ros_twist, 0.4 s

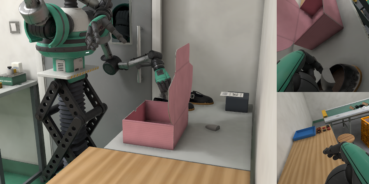R 425 -377 418, 72 -30 -62, -35 -94 5, 96, tips 15 -12 123, 21 106 124, 4 106 125, -13 107 122, -28 104 102. L 423 179 79, 24 11 -96, -42 91 0, 20, tips 15 -23 124, 15 -71 125, 6 -44 67, -10 -41 59, -21 -41 53. Base. Camera 928 -1295 531, -39 88 -27, 92 40 -1

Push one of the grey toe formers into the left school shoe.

right_twist: {linear: {x: 0.000, y: 0.000, z: 0.000}, angular: {x: 0.00, y: 0.00, z: 0.00}}
right_gripper: {position: 0.096}
right_thumb: {thumb_x: 0.000, thumb_y: 0.000, thumb_z: 0.000}
right_index: {index_x: 0.000, index_y: 0.000, index_z: 0.000}
right_middle: {middle_x: 0.000, middle_y: 0.000, middle_z: 0.000}
right_ring: {ring_x: 0.000, ring_y: 0.000, ring_z: 0.000}
right_little: {little_x: 0.000, little_y: 0.000, little_z: 0.000}
left_twist: {linear: {x: 0.021, y: 0.011, z: -0.018}, angular: {x: 0.00, y: 0.00, z: 0.00}}
left_gripper: {position: 0.020}
left_thumb: {thumb_x: -0.001, thumb_y: 0.014, thumb_z: 0.002}
left_index: {index_x: -0.001, index_y: -0.014, index_z: 0.002}
left_middle: {middle_x: 0.000, middle_y: 0.000, middle_z: 0.000}
left_ring: {ring_x: 0.000, ring_y: 0.000, ring_z: 0.000}
left_little: {little_x: -0.001, little_y: 0.000, little_z: -0.002}
cmd_vel: {linear: {x: 0.000, y: 0.000}, angular: {z: 0.000}}
